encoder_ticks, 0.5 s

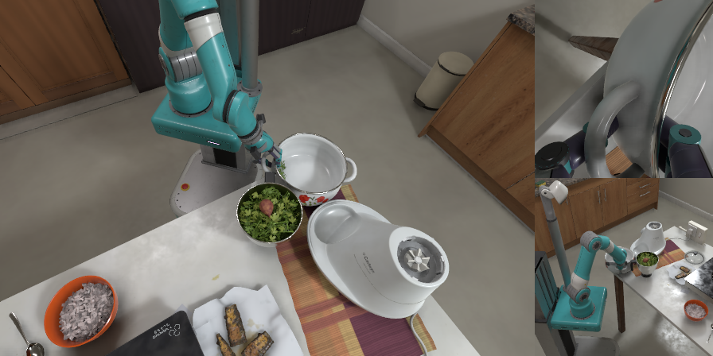R joints -47 19 127 46 32 -108, 248 326 69, -8 46 -89, -15 87 46, 0, tips 0 -10 121, 10 5 122, -10 4 122. Torso joints 535. Camera 680 391 705, -51 -9 -85, -25 97 5
1511,2259,3492,2566,2408,823,0,0,-10,121,10,5,122,-10,4,122,535

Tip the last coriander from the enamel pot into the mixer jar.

1317,2111,3333,1970,2657,1638,0,0,12,109,10,-14,113,-10,-14,112,535
